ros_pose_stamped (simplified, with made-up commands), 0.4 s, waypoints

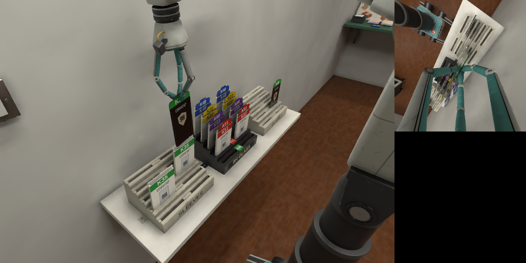R 483 30 374, -3 -10 -99, 100 -1 -3, 0, tips 0 -5 199, 5 4 198, -4 4 199. Base. Camera 65 448 698, 51 -61 -60, -76 -65 0
pose: {position: {x: 0.4833, y: 0.0303, z: 0.3738}, orientation: {x: 0.708, y: 0.704, z: -0.045, w: 0.023}}
gripper: {position: 0.0000}
thumb: {thumb_x: 0.0000, thumb_y: -0.0053, thumb_z: 0.1990}
index: {index_x: 0.0053, index_y: 0.0043, index_z: 0.1983}
middle: {middle_x: -0.0038, middle_y: 0.0041, middle_z: 0.1990}
base: {forward: 0.0000, left: 0.0000, turn_left: 0.000}

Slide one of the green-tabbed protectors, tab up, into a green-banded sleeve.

pose: {position: {x: 0.4887, y: 0.0304, z: 0.3651}, orientation: {x: 0.708, y: 0.704, z: -0.045, w: 0.023}}
gripper: {position: 0.0072}
thumb: {thumb_x: -0.0010, thumb_y: 0.0105, thumb_z: 0.1923}
index: {index_x: -0.0064, index_y: -0.0054, index_z: 0.1927}
middle: {middle_x: 0.0093, middle_y: -0.0088, middle_z: 0.1919}
base: {forward: 0.0001, left: 0.0006, turn_left: 0.000}
